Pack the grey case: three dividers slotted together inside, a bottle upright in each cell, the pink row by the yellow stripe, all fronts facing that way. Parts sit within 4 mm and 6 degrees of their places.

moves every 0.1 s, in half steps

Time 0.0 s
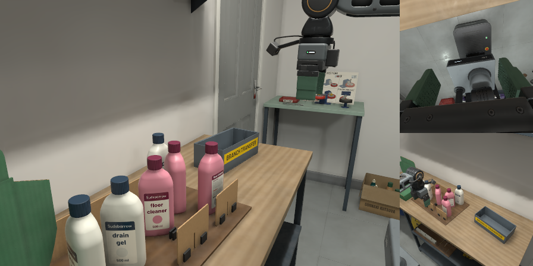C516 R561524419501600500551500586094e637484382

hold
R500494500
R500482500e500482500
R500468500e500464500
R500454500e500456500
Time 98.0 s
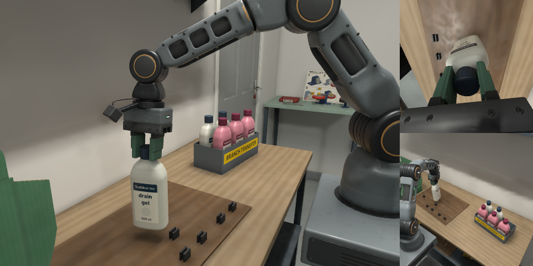C516 R468557406495599488408500538033e551477408

R516528533499486498500
R505536511500494500500
R501530502
R502522499
R502508499
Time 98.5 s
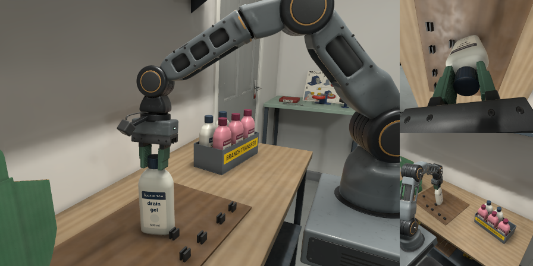C516 R471566412496599487404500529033e549479410

hold
hold
R500502500499500498519
hold
hold
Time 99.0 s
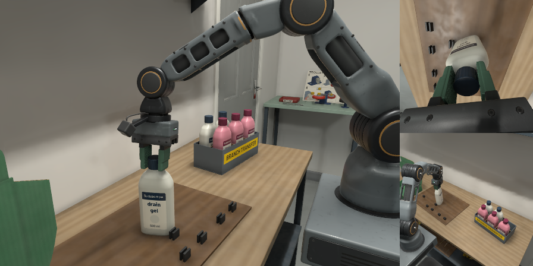C516 R471566413496599487404500529035e549479410

hold
hold
hold
hold
hold
R500484500
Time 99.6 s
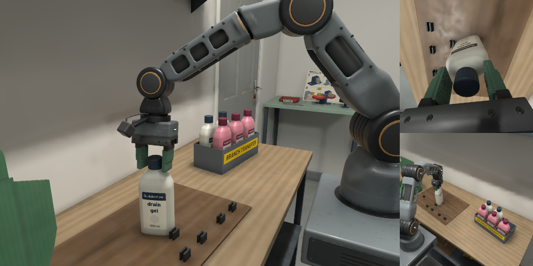C516 R471567412497599487404501529052e549479410

R500468500
R501454502506500498500
R501452502512500496508
R500464503516500495500
R499482506518500494500
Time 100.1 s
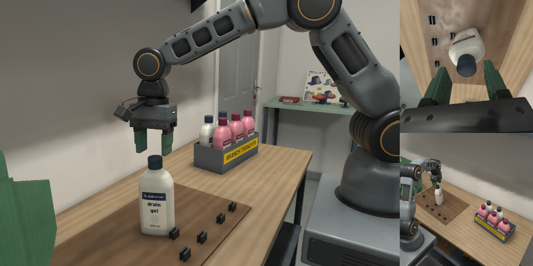C516 R471556413499600496404500529057e551477408

R500494503512500496500
hold
hold
R501500502
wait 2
R501512502502502499500
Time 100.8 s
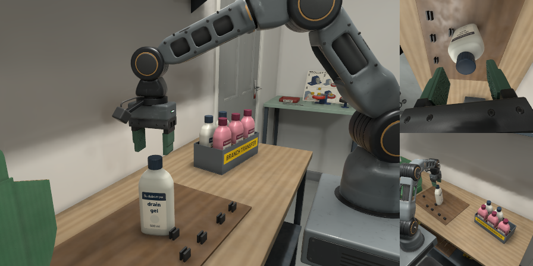C516 R471556413500600500404500530060e551477407

R501526502
R501538502
R501542502501500502460
R501538502500500500460
R500530500500500500460
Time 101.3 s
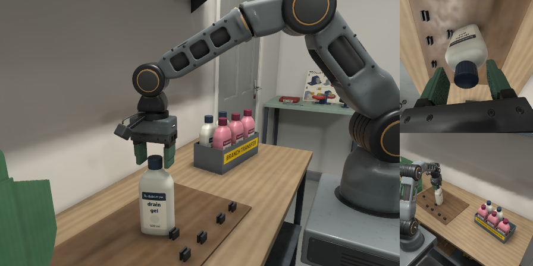C516 R472565414501600501405500530060e548479408

R500516500
R502506499500500500460
R500500500500500500460
R500500500500500500462
hold
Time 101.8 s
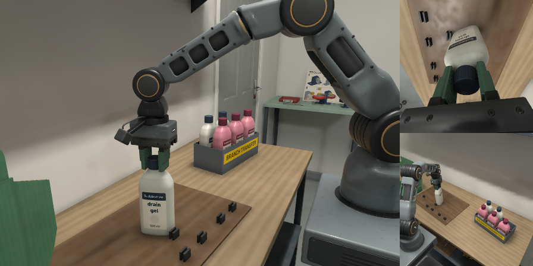C516 R472567414501600501405500530033e548479408

hold
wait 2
R500482500
R500458500
R502426506
R506410515
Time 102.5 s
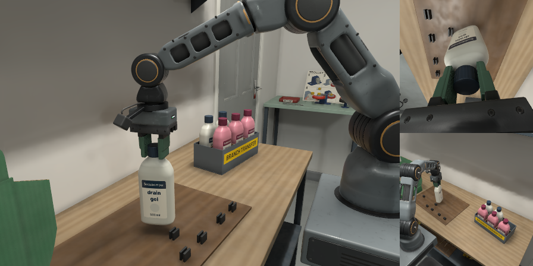C516 R472557414501600501405501530033e550477408

R513434538
R521470562
R530510587
R532532598
R531540589
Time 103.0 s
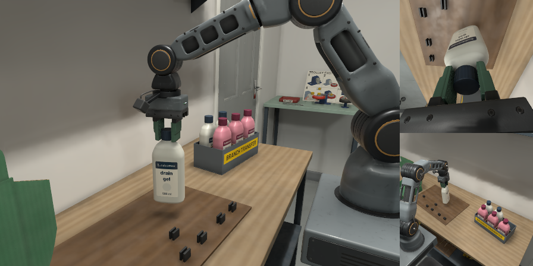C516 R478556434500600500405500530033e555475414

R524538569502500499500
R514538539
R506540515
R501532502
R500520500
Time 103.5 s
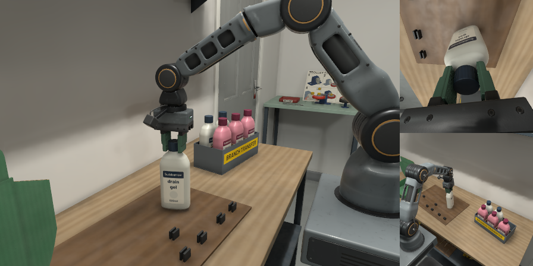C516 R481566442501600501405500530033e553477418

R500506500
hold
hold
R502502499500500500519
hold
hold
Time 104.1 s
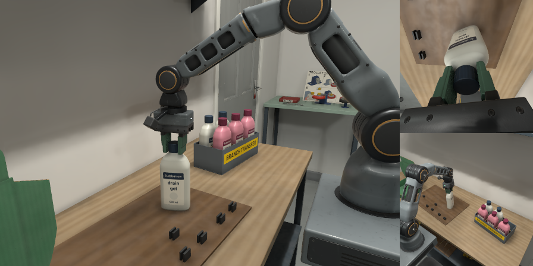C516 R481567442501600501405500530037e553477418

hold
hold
hold
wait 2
R500480500
R500464500500502500500
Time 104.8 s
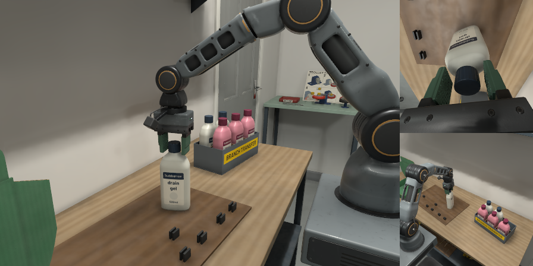C516 R481566441501600501405501530052e553477418

R500462500498508501500
R500472500497520502500
R497482500491544504500
R496486498488564507500
R497490500487572509500
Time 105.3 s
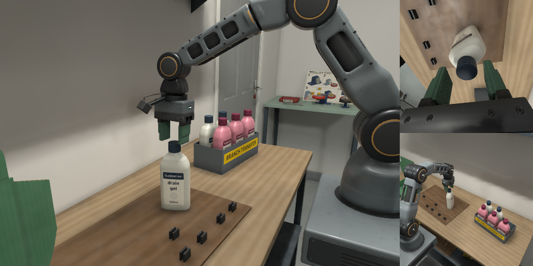C516 R481559441497600496418500557052e556475418

R497492500488576511500
R498494501491578514500
R496494501492578516508
R497494502493578518500
R498494504495578516500
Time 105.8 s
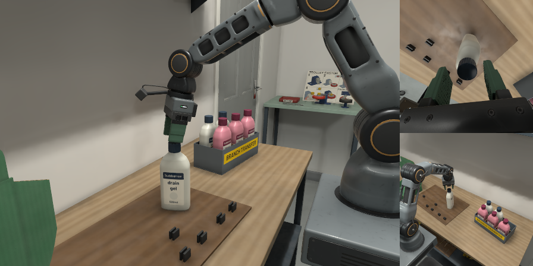C516 R480557442480598496476499597052e562471417

R498494504497578517500
R498494504502578516500
R498496504505578516500
R499496506506578515500
R500496507508580514500
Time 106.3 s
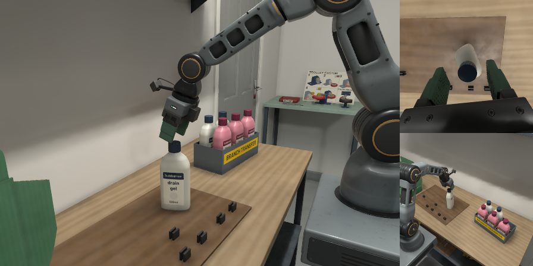C516 R479556443469594514540499592060e567468413

R500494507511580515500
R503496508512580513500
R505496506513580511500
R505496506513578508500
R505496506516580505500
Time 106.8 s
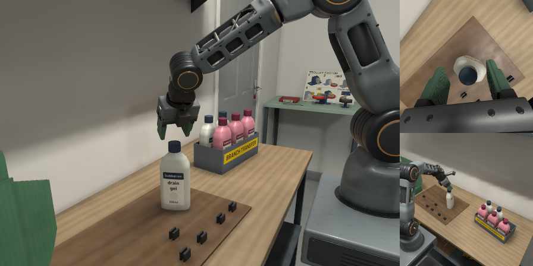C516 R480554444480588544591499542060e562470410

R508496507518580504500
R508496504517576503500
R508496501514566499500
R507498500510556497500
R506498501509548496500
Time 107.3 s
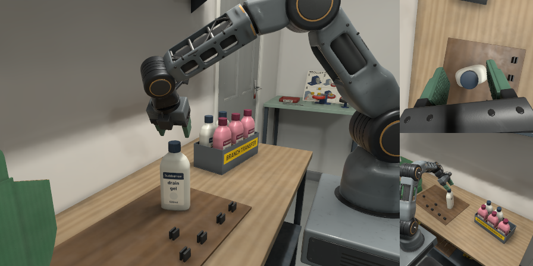C516 R482553445518579559596500472060e550478409

R506498501508540497500
R503500500506524498500
hold
hold
hold
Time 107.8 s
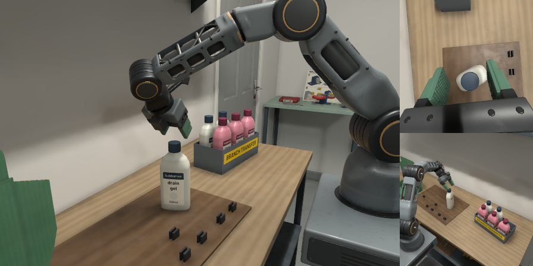C516 R483553446530576558589500454060e545482409

R501512502
R503526500497500500500
R501538502
R501542502498500501460
R501538502500500500460
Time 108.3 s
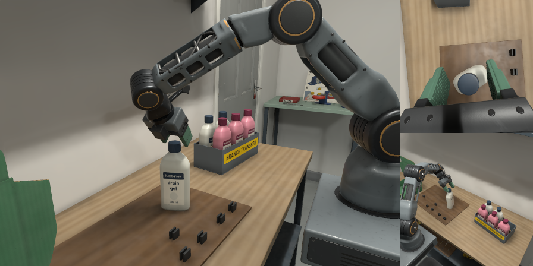C516 R483560446530577557589499454060e543483410

R500528500500500500460
R500516500500500500460
R500506500500500500460
R500500500500500500460
hold
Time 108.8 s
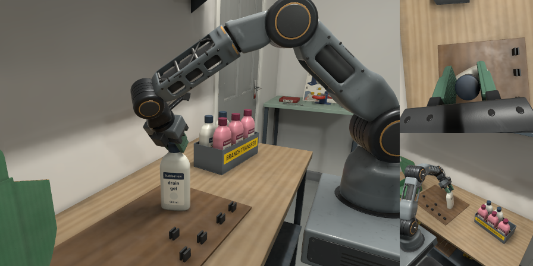C516 R483564446530577557589500453034e542485410

hold
hold
hold
R502484499
R500458500
R500422503
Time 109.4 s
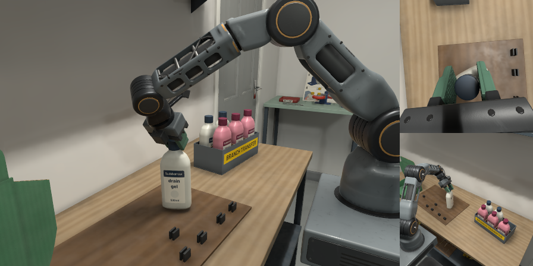C516 R483562446531577557589499454034e543484410

R503394508
R506384525
R512388546
R517404570501500502500
R521420586
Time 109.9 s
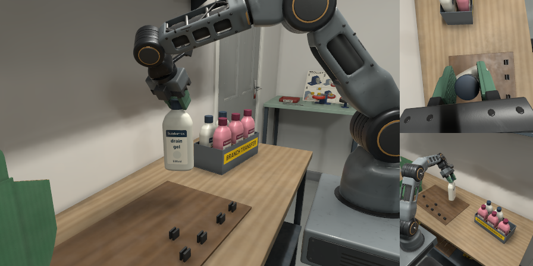C516 R485533455530577556589499454034e552477412

R523438599
R525450608
R527456611
R527456611
R526456610
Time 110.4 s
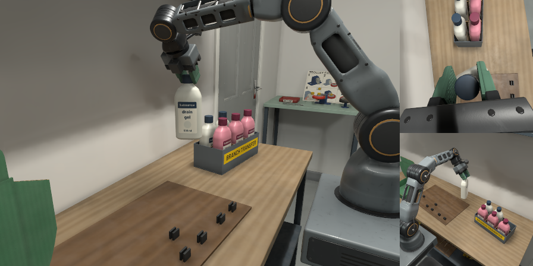C516 R492520484530577556589499454034e555477422

R526458610
R528458609
R528456609501498502500
R531460609501492502500
R535466608503486500500
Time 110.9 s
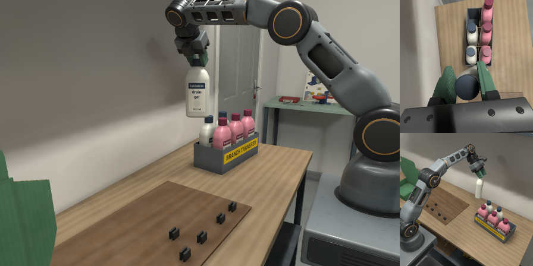C516 R499509514529577557590499456034e553484436

R545474608502476499500
R553480605500466500500
R559488601501454502500
R565494596501446502500
R569500591500440500500
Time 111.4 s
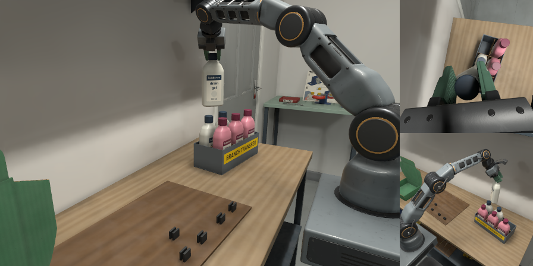C516 R511506539511577563599500483034e563484446

R569502591500436500500
R571506589502436499500
R570512585502438499500
R558530572500446500500
R543552555500458500500
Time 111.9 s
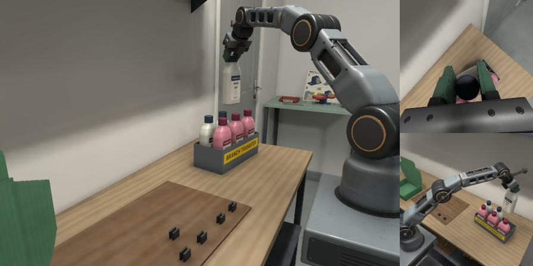C516 R531510565473577557591500542034e576488459

R526570533502474499500
R515580514502486499500
R506584501
R502580499
R500564497
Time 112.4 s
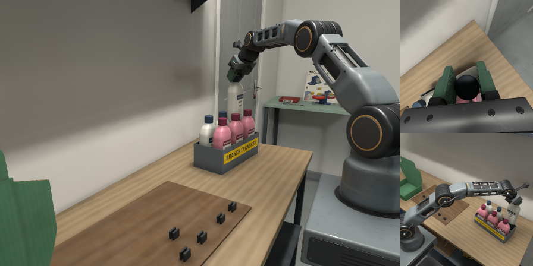C516 R535532570466576555584499554034e579491462

R499544496
R501520494
R500504497
hold
hold
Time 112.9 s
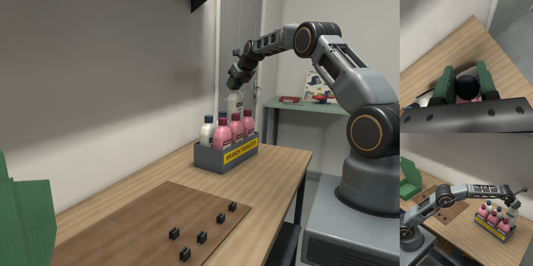C516 R535538570466577554584500554034e579491463

R502504496497502502500
R502512496495504504500
R503522498
R502528499
R500538497
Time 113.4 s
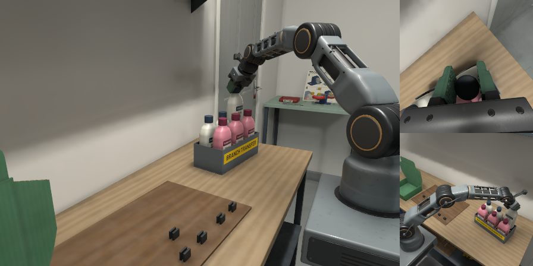C516 R535543570466577553585502552034e579492463

R500548497
R500562497
R500566500
R502562499
R500552497
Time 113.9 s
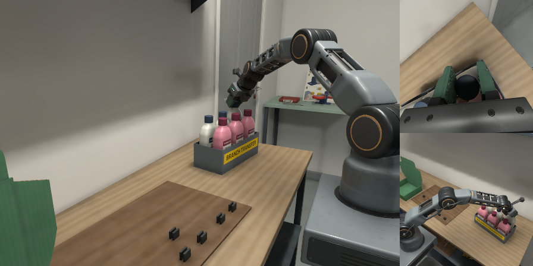C516 R535559570466577553585502552034e578496466

R502536496
R500520497500500500500
R502506499
R502502499500500500518
hold
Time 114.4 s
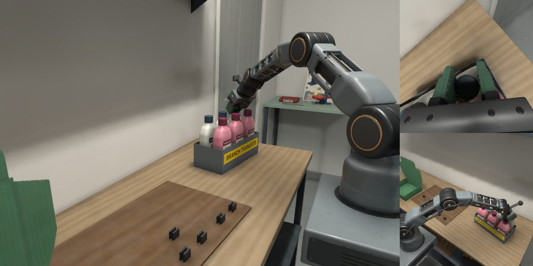C516 R535565570466577554585502552034e578498467

R500502500
hold
hold
hold
hold
hold
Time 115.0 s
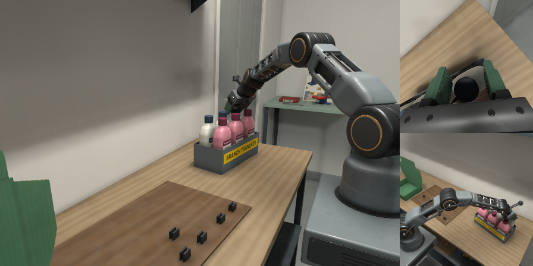C516 R535565570466577553585502552052e578498467

R501502494502498499460
R503502490503494498460
R501500492503496498460
hold
R500500500500500500460
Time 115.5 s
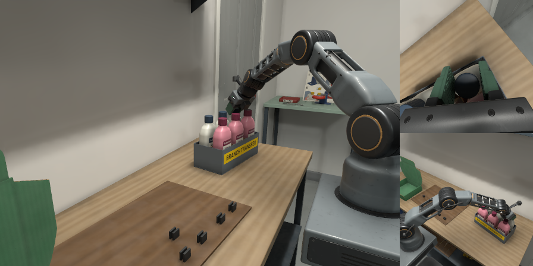C516 R535565568465577554584500554037e578496466

R500500500498500501461
hold
hold
hold
R500500503500500497500
R499498506
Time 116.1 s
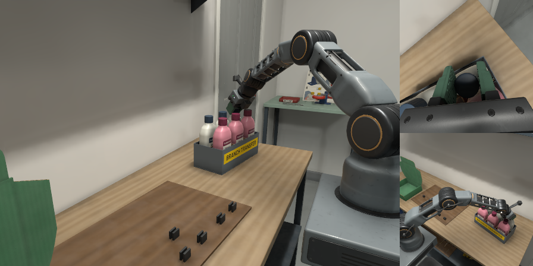C516 R536565568465577554584501554034e578496466

R499502506
R501506504503502498500
hold
hold
R501508504502500499500
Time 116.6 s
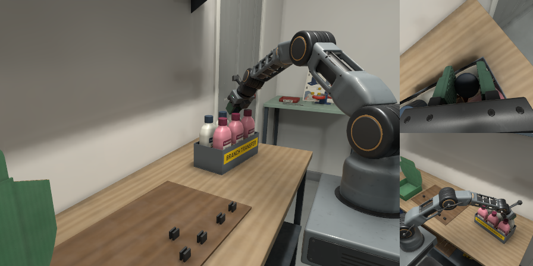C516 R535565569466577554584500554034e578497466

hold
R501508504502500499518
hold
hold
hold
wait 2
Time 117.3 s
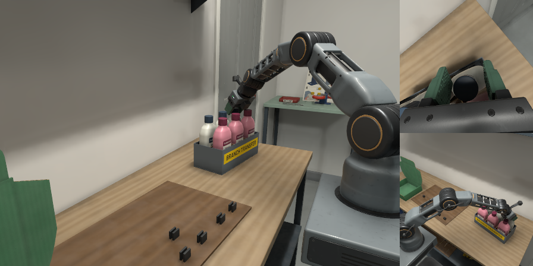C516 R536566569466577554584499554052e578498467

R499500498
hold
hold
hold
hold
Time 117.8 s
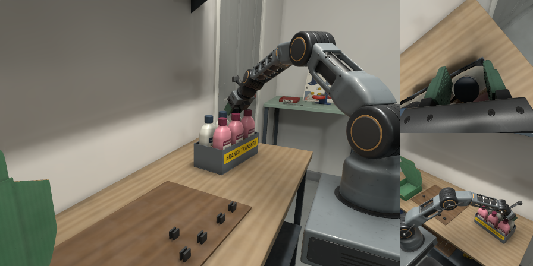C516 R535566569466577554584499554052e578497467

hold
hold
R500478500
R504456499500500500540
R516444491500502500540
